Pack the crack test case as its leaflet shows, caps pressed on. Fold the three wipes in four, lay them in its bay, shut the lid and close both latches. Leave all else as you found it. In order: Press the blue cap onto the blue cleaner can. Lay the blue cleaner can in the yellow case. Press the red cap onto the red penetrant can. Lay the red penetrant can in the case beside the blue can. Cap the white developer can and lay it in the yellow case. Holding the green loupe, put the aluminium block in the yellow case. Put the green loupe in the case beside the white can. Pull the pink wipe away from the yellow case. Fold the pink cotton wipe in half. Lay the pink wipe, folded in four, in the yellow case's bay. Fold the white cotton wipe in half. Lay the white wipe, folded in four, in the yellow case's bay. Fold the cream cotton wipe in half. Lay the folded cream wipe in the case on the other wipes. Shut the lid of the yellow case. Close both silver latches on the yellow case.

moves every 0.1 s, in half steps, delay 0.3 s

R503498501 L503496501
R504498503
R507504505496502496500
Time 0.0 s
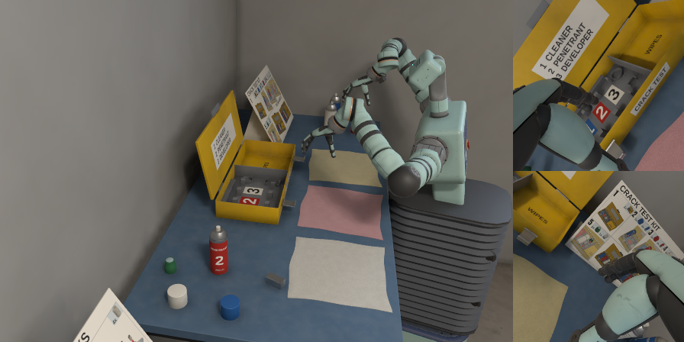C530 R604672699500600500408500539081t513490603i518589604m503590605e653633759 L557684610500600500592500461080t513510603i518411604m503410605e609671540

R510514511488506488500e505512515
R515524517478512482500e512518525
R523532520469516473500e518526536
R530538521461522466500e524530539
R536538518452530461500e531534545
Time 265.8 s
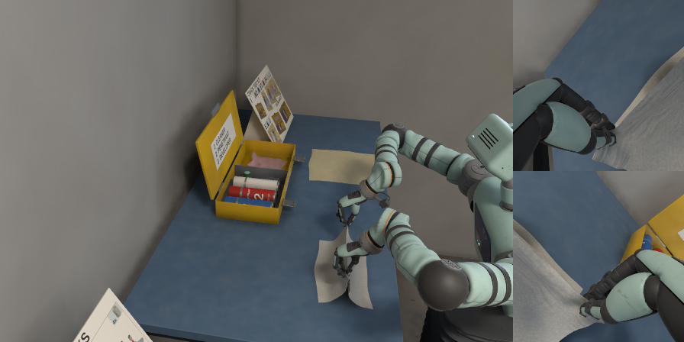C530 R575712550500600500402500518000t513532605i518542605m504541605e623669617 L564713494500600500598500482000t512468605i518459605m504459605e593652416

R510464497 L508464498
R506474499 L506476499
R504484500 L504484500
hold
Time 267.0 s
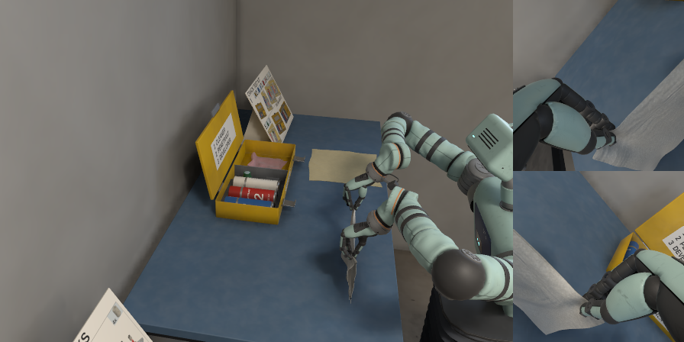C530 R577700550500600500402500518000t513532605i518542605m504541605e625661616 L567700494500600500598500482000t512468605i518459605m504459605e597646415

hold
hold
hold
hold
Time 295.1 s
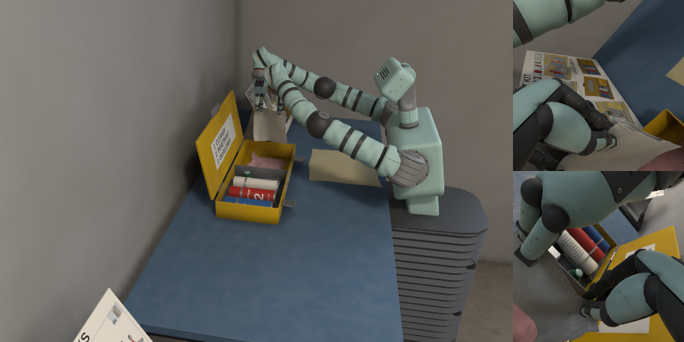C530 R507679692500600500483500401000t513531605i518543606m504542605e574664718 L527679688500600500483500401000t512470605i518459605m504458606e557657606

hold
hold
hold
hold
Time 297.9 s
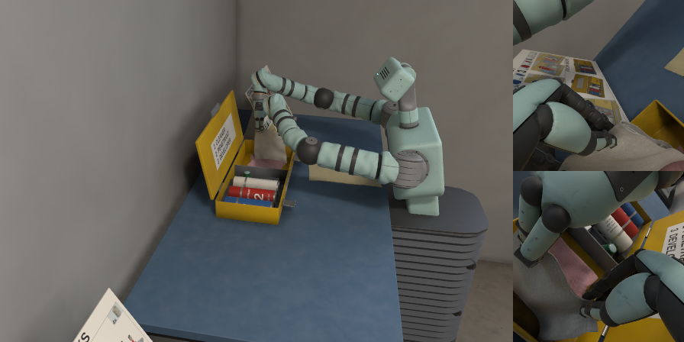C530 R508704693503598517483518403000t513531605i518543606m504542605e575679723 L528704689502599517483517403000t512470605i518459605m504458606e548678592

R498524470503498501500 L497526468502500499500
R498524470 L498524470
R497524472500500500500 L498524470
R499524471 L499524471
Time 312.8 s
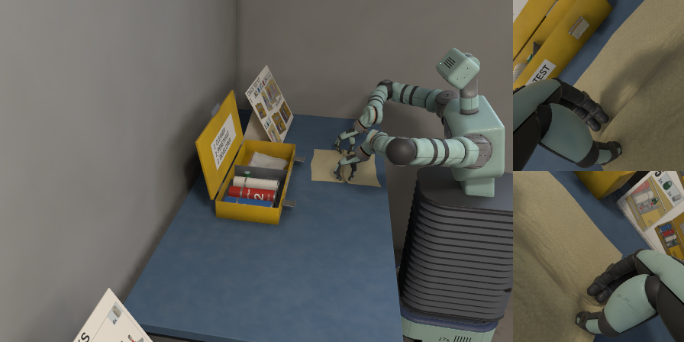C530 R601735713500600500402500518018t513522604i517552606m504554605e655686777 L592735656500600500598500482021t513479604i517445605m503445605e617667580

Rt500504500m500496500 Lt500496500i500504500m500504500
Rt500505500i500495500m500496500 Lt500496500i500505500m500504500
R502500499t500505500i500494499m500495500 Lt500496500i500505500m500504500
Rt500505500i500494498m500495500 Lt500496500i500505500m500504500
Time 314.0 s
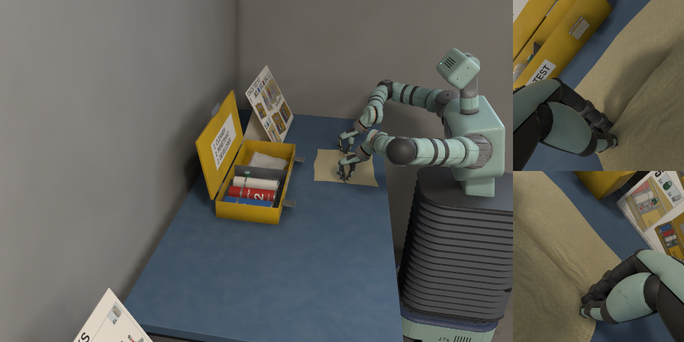C530 R601735713500600500402500518000t513532605i518541605m503542606e655686777 L592735656500600500598500482000t513470606i518457606m503458606e617667581

Lt505465482i497523488m501511494
R503498501
R503498501t505532482 Lm500510494
Li497522488
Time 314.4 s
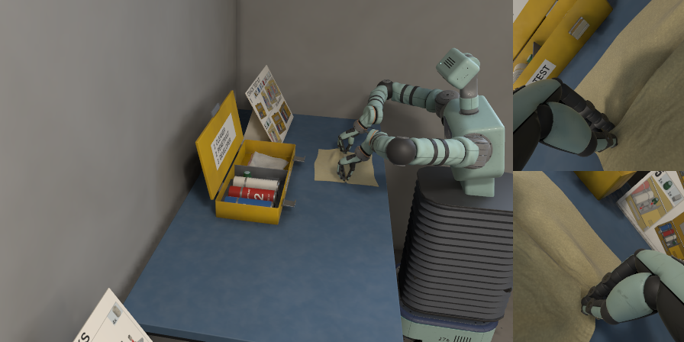C530 R601735713500600500402500518000t512534604i518537604m504542605e655686777 L592735656500600500598500482000t513470605i518459605m504459605e617667581

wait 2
R500496500 L501498497m501510494
R500492500 L501494497
R502484499 L502486499
R504476500499502498500 L504476500
R504470500 L504472500t505465481i497523487
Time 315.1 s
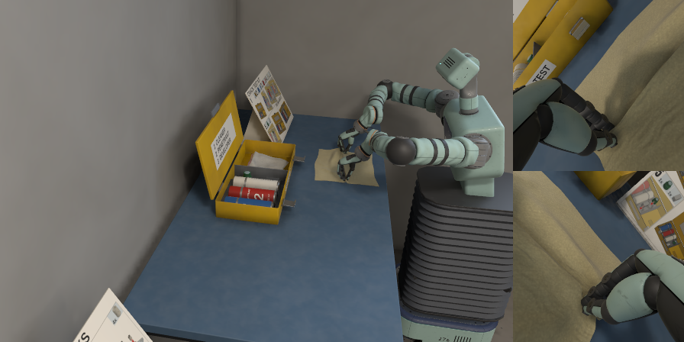C530 R601735713500600500402500518000t512535604i518537604m503542605e655685777 L592735656500600500598500482000t512469605i518459605m503460605e618667580

R502470499500500500500 L502472499
R502472499 L502472499502500499500
R502474499 L502474499
R502480499 L502480499
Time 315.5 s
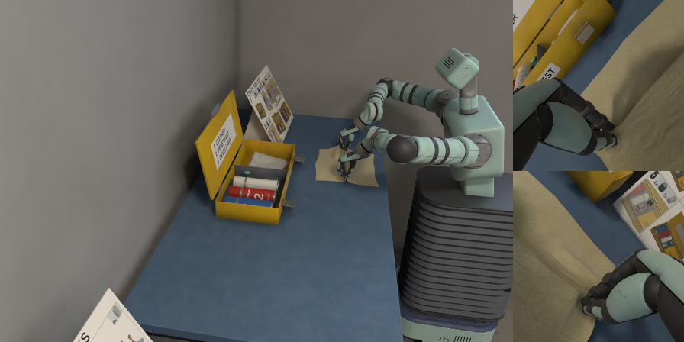C530 R601730713500600500402500519000t512535604i518537604m503542605e655682777 L592731656500600499598500482000t512469605i518458605m503459605e619664580

R500488500 L502486499
hold
R503496501
hold
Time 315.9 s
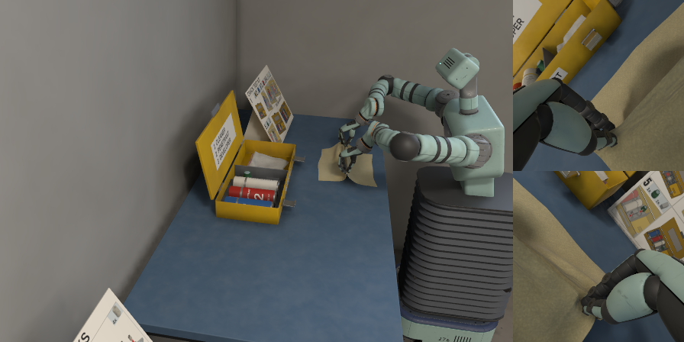C530 R601726713500600500402500518000t512535604i518537604m503542605e655679777 L592726656500600500598500482000t513469605i518458605m503460605e620662579

hold
R504492498 L503492501
R505486497 L504486500
R508478498 L506478499
R511468499 L510468497
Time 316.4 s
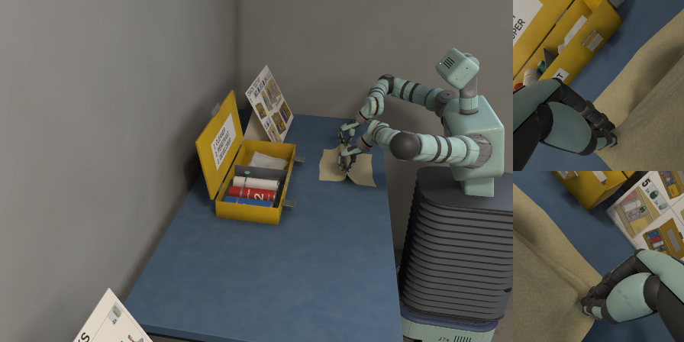C530 R601725713500600500402500518000t512535604i518537604m503542605e655679777 L592726656500600500598500482000t513469605i518458605m503460605e620661579

R513458498 L512456496
R516450496 L514450497
R516446496 L514448497
R516446496 L513446498
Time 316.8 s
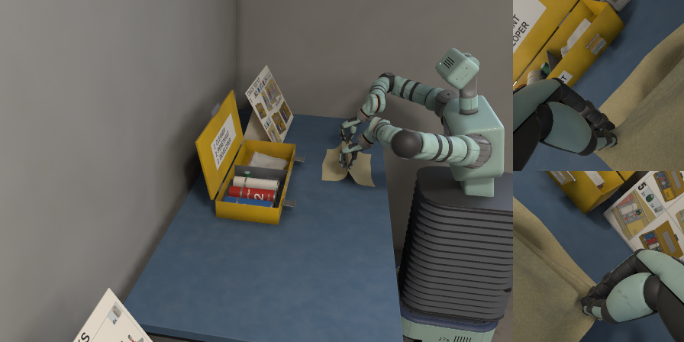C530 R602720713500600500402500518000t512535604i518537604m503542605e656675777 L594720655500600500598500482000t513469605i518458605m503460605e621657578

R516446496 L513446498
R515448499 L513448498498500501500
R514456497 L513456498
R512464496 L510462497
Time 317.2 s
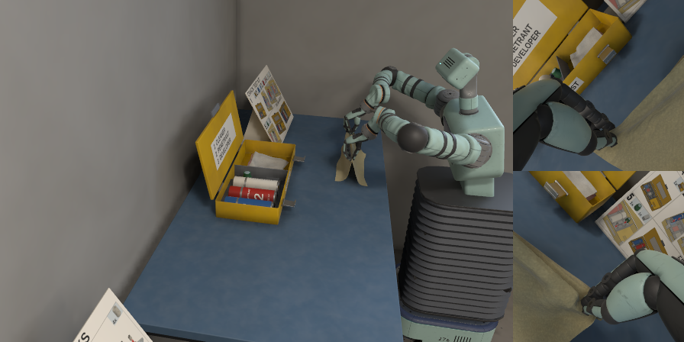C530 R605709712500600500402500518000t512535604i518537604m503542605e657667777 L596709655500600500598500482000t513469605i518458606m503460605e625651576

R508474498 L506474499
R506482499 L504484500
hold
hold
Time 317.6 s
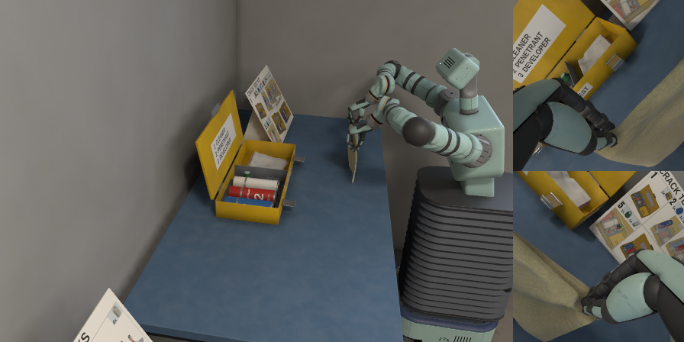C530 R608700711500600500402500518000t512535604i518537604m503542605e659661777 L598700655500600500598500482000t513469605i518458606m503460605e627647576

hold
hold
hold
hold
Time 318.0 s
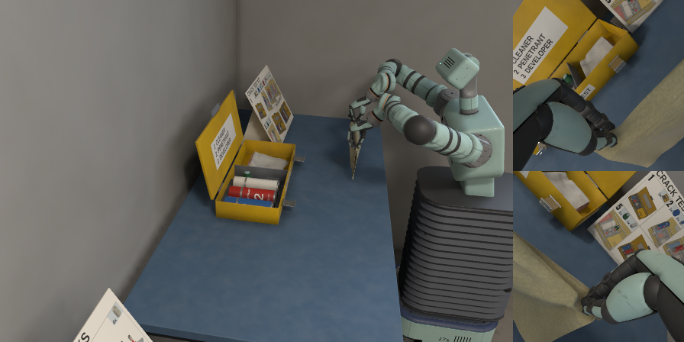C530 R608699711500600500402500518000t512535604i518537604m503542605e659661777 L598699655500600500598500482000t513469605i518458606m503460605e627647576

L502496499
hold
hold
hold
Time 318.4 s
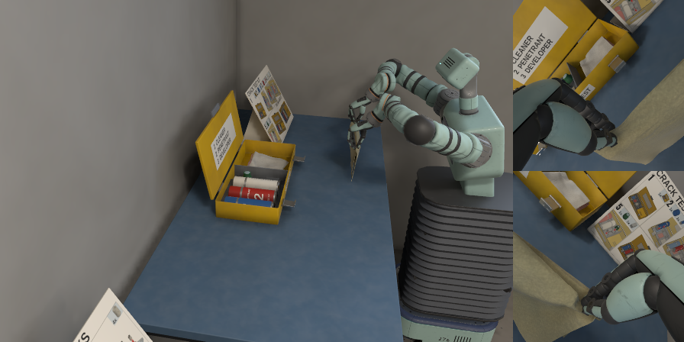C530 R608699711500600500402500518000t512535604i518537604m503542605e659661777 L598699655500600500598500482000t513469605i518458606m503460605e627647576

hold
hold
hold
hold
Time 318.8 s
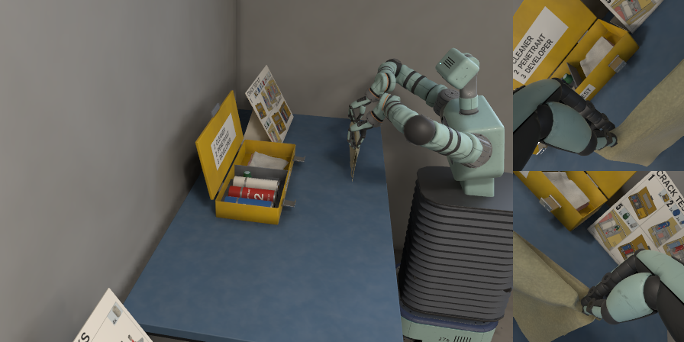C530 R608699711500600500402500518000t512535604i518537604m503542605e659661777 L598699655500600500598500482000t513469605i518458606m503460605e627647576

hold
hold
hold
hold
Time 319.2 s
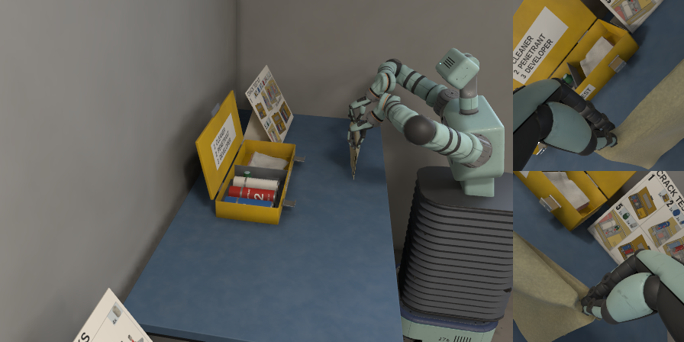C530 R608699711500600500402500518000t512535604i518537604m503542605e659661777 L598699655500600500598500482000t513469605i518458606m503460605e627647576

hold
hold
R500500500 L500500500
R498504501 L498504501
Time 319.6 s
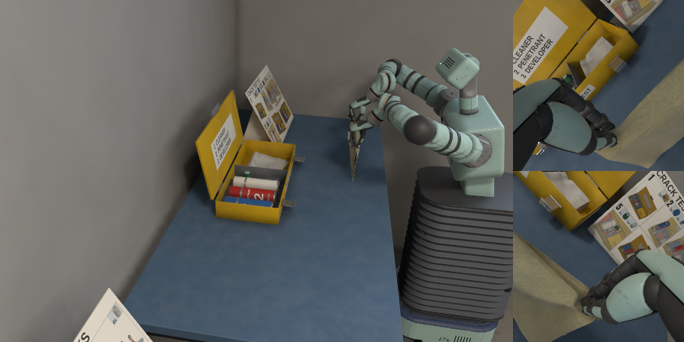C530 R608699711500600500402500518000t512535604i518537604m503542605e659661777 L598699655500600500598500482000t513469605i518458606m503460605e627647576

R494510501501500497500 L494512501501500497500
R487518502500500496500 L487518502500500496500
R481526503498498496500 L481524503499500494500
R478530504497498495500 L475528503499500494500
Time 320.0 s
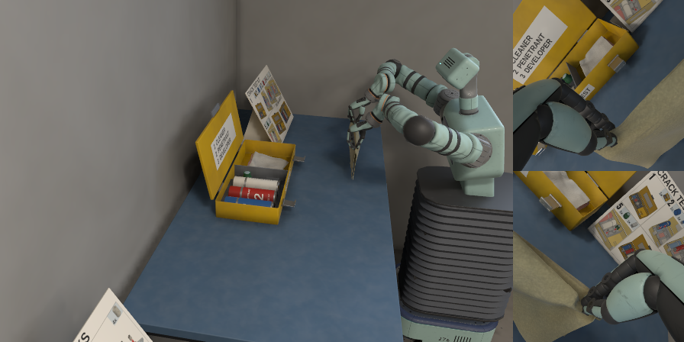C530 R607701712501600500402501518000t512535604i518537604m503542605e658662777 L597701655501600500598499482000t513469605i518458606m503460605e626648576

R476528505499500494500 L473530504499500494500
R473528504500500496500 L473528504500500496500
R471528505500500496500 L471526505500500496500
R471528505499500494500 L471528505499500494500
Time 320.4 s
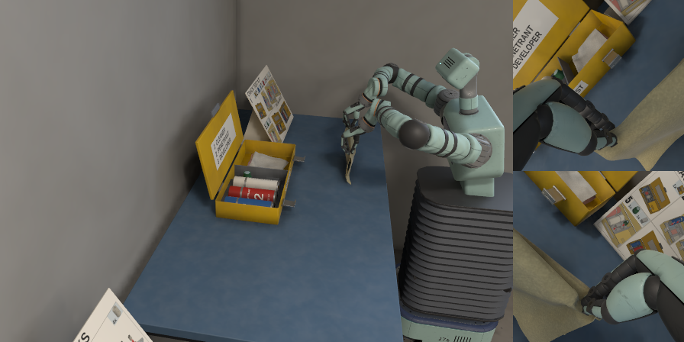C530 R602708713506600499402506518000t512535604i518537604m503542605e656667776 L592708656506600499598494482000t513469605i518458606m503460605e623652578

R471528505498500496500 L471528505500500496500
R471528505498500496500 L471526505500500496500
R471526505500500496500 L471526505500500496500
R470526506500500496500 L470528503498500496500
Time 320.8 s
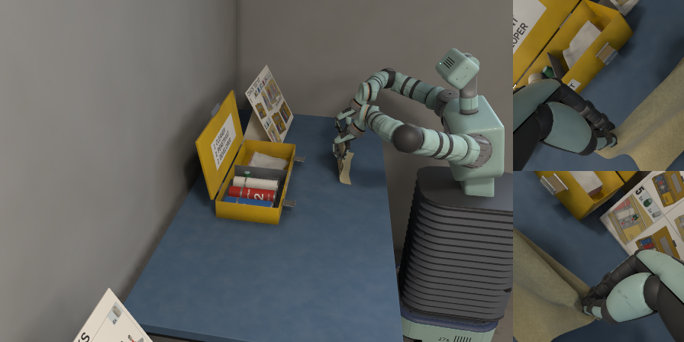C530 R595714714510599498402511518000t512535604i518537604m503542605e653672775 L585714657511599498598489482000t513469605i518458606m503460605e620657581

R471526505498500496500 L471528505498500496500
R471528505499502498500 L471526505501500497500
R471526505499500498500 L471526505501500497500m502511493
R471526505500500496500 L471526505500500496500
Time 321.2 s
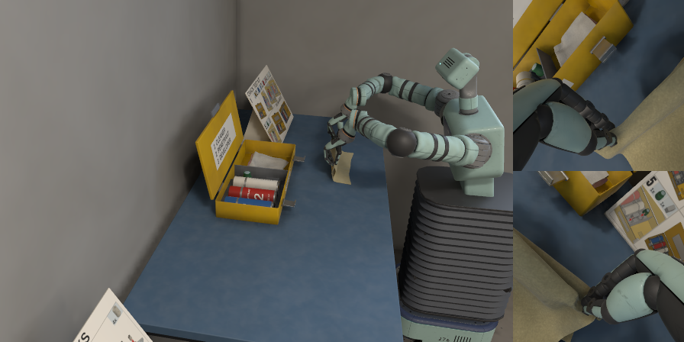C530 R588721715515599498403515517000t512535604i518537604m503542605e650677772 L578721658515599497597485482000t513469605i518458606m502459606e617662584

R471528505500500496500 L470528506498500496500
R471528505498500496500 L471528505499500498500
R476522505 L477522503499500498500
R484516504500500500500 L483516502501500497500
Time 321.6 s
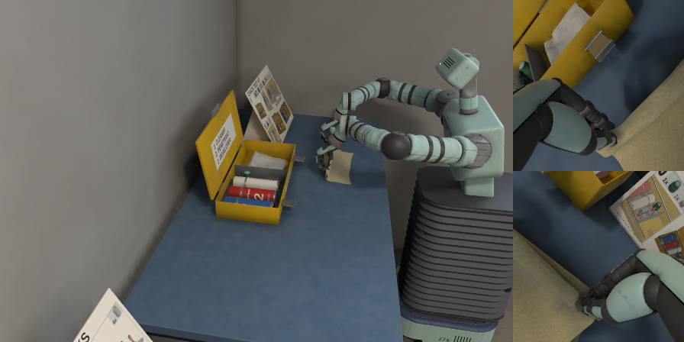C530 R581728716518598497403518518000t512535604i518537604m503542605e648682769 L571728660518598497597481482000t513469605i518458606m503459605e615667588

R490508503500500500500 L490510503
R496504500 L496504502500500500500
R499500498500500500500
R502498499 L502498499
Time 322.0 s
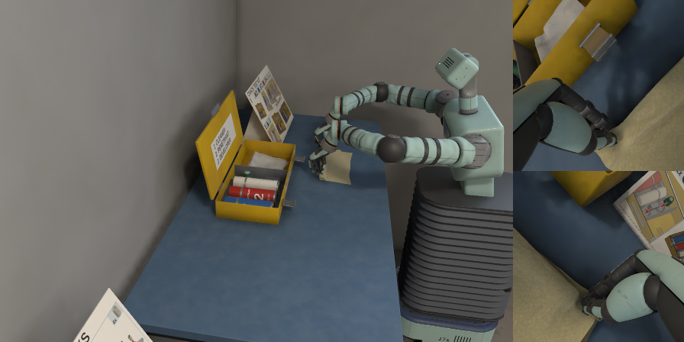C530 R577732717520598496404520517000t512535604i518537604m503542605e646685766 L567733661520598497596479482000t513469605i518457606m503459605e613671591

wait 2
Rt504527486i498487493m501491495 Lt504470485i497520489m501508495
Rt502507496i500505501m500505499 Lt501487495i499502499m500496499
Rt501485500i501524502m499522501 Lt500509499i500486500m500480501
Rt500476501i501527502m498527501 Lt500518500i499480500m500478500
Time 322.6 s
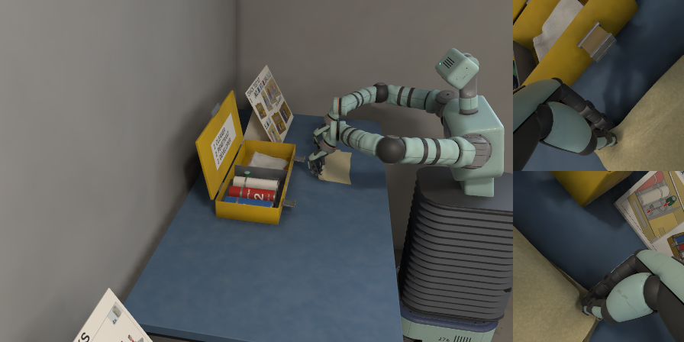C530 R576733717520598496404520517000t512535604i518537604m504542605e646686766 L566733661520598497596479482000t513469605i518457606m503459605e613671591

Rt500472501i501525500m498522500 Lt500521500i500479499m500481500
Rt500483500i499516499m500511499 Lt500513500i500487499m500491499
Ri499510498 Li500496500m500497500
Ri498507499 Lt499500500
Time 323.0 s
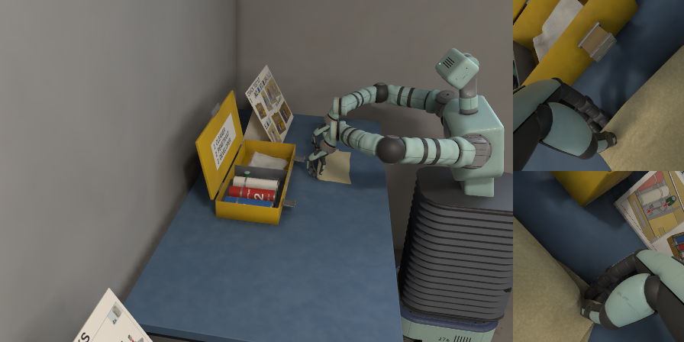C530 R576733717520598496404520517028t513521605i519559606m504563607e646685766 L566733661520598497596479482022t513477605i518444606m503441606e613671591

Lt500499500i500501500
Ri499500500 Lm500501500
R500496500i500497501 L500496500
R496494502 L496492500
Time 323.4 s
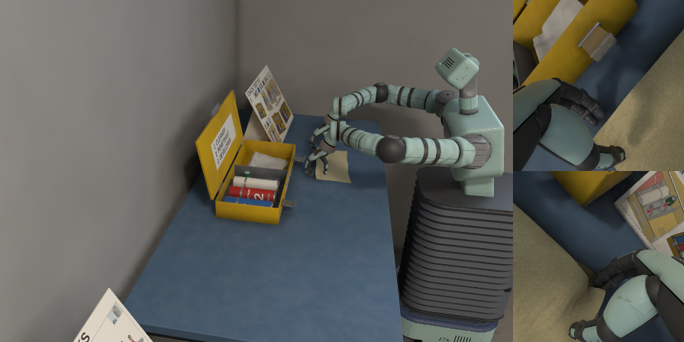C530 R576733717520598496404520517049t513509604i517572605m504569605e646685766 L566733661520598497596479482037t513486604i518436606m503435605e613671591

R494492501t500501500i501498500 L494490501
R494490501 L494492501
R496492500 L496494502
L500494500
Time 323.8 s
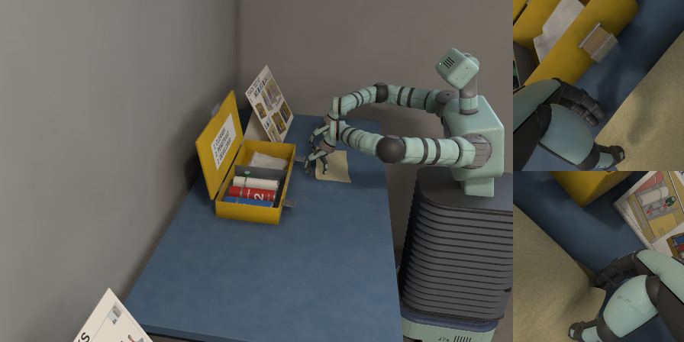C530 R576733718520598497404520517048t513509604i517570606m504569605e645685765 L565732661521598497596479482036t513485604i518437605m503436605e613671592

hold
R503496501
L503498501
R502494499 L503496501
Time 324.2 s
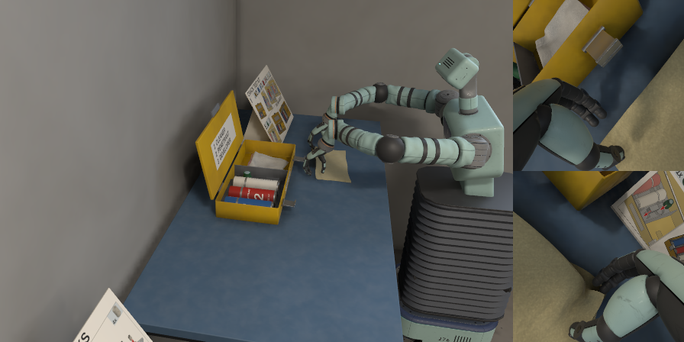C530 R574732718520598496404520517047t513509604i518569605m504569605e645685765 L564732661520598497596479482036t513485604i518437605m503436605e613671592

R504490500501500502500 L504492500501500502500
R509484500501502506500 L506484499501502506500
R514478497502502508500 L510476497502502508500
R521472498503504510500 L513470496503504510500
R527468500502508513500 L517466494502508513500e508482480
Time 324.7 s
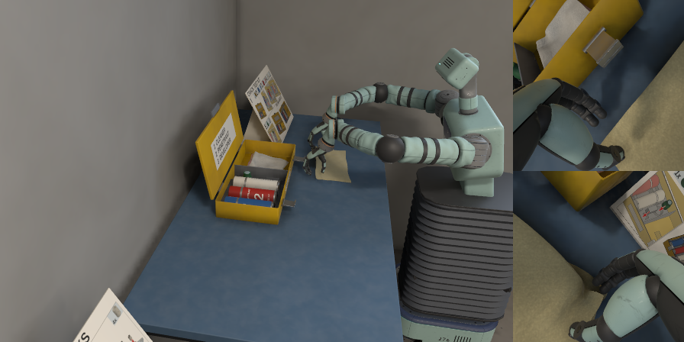C530 R575731718519598497403519518047t513509604i518569605m504569605e646684766 L564731661519598497596480482036t513485604i518437605m503436605e613670592

R536472500503510514500 L521466492502514513500e510484475
R543478501504514512500 L522470491503518510500e511490472
R548484503504516509500 L524474490504520507500
R555490502504520507500 L526478489503524505500
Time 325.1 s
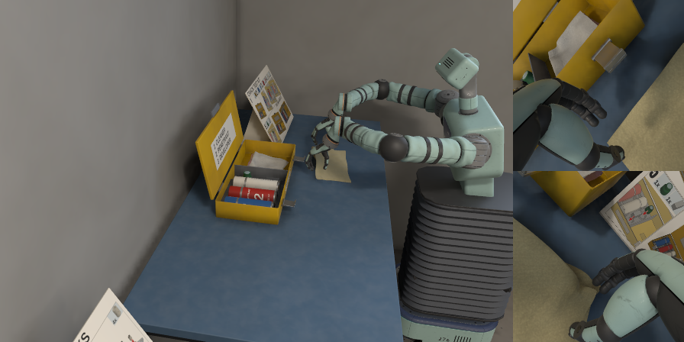C530 R579725718510599498403510522047t513509604i518569605m504569605e649681770 L567725660510599498597489477036t513485604i518437605m503436605e616666586

R556500501503522505500 L527480487503526505500
R555506502502524504500 L527482487503528505500
R550510502501522502500 L525484488502526504500
R544512503500518500500 L522488489502520504500
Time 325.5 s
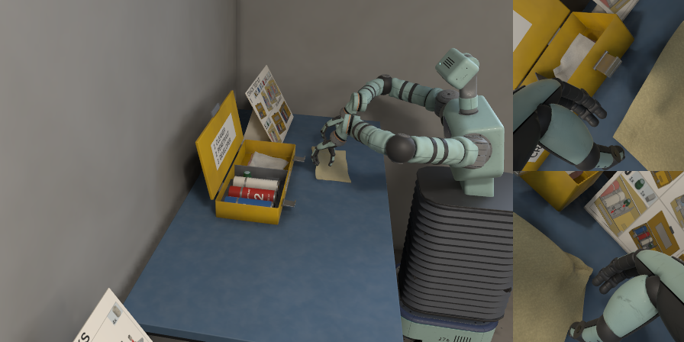C530 R590723718502600499407502535047t513509604i518569605m504569605e652677774 L572720658504600499592496461036t513485604i518437605m503436605e619665578

R532510502502514499500 L514490493502514504500
R521504501502510499500 L510492497501510502500
R511502499 L508496498500506500500
hold
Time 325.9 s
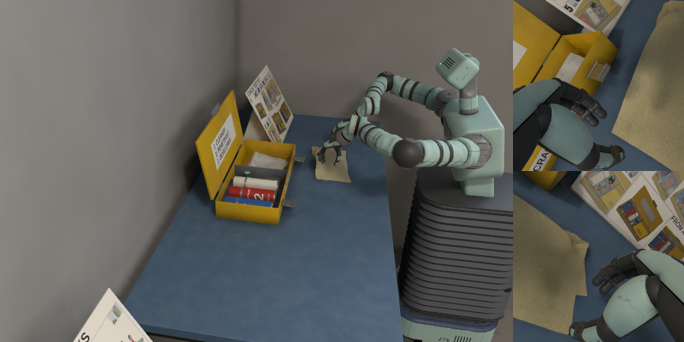C530 R600726719499600500413500549047t513509604i518569605m504569605e653674775 L576717655500600500584500445036t513485604i518437605m503436605e622665572

hold
R503496501
hold
R500498500t500497500i500503500m500503500
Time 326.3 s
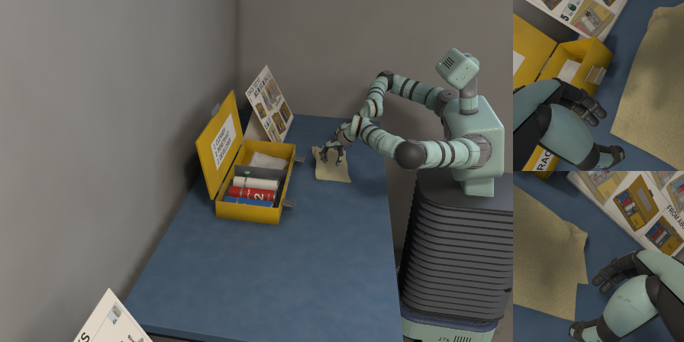C530 R601727719500600500414500552047t513509604i518569605m504569605e653674774 L577717655500600500582500442036t513485604i518437605m503436605e622666571

R496502502500498500500
R490506507500494500500
R483510511500490500500
R481514512500490500500
R483516511498490501500
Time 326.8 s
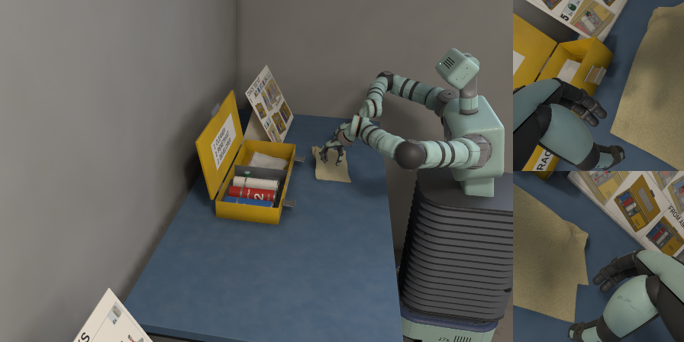C530 R600728719500600500413500550052t513507604i518572605m504572605e653675775 L577717655500600500582500442036t513485604i518437605m503436605e622666572

R487516509498492501500 L502496499
R492518506501494502500
R499516503
R502508499
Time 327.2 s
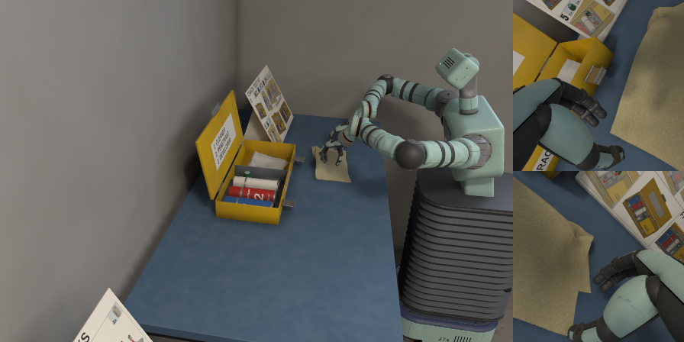C530 R595732722501600500410501543053t513507604i518572605m504572605e654680777 L577717655500600500582500442036t513485604i518437605m503436605e622666571

R502502499
hold
hold
hold
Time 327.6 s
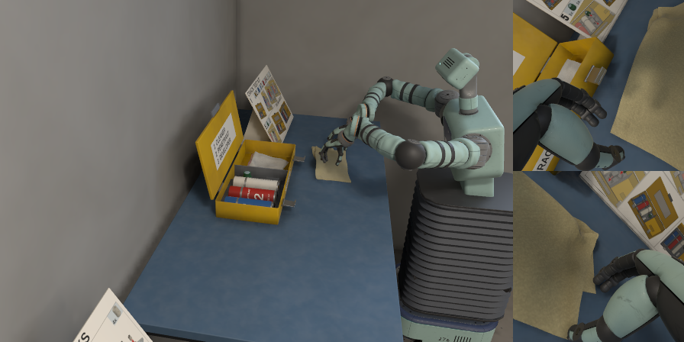C530 R595734722500600500409500542053t513507604i518572605m504572605e654682777 L577717655500600500582500442036t513485604i518437605m503436605e622665571

R502498499
hold
hold
R503498501
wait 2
R502498499
Rt500503500i500496500m500497500
R504498500500504500500t500509500i500491500m500492500
R509496500500508500500t500513500i500487500m500488500
R511496499500510500500t500512500i500488500m500488500
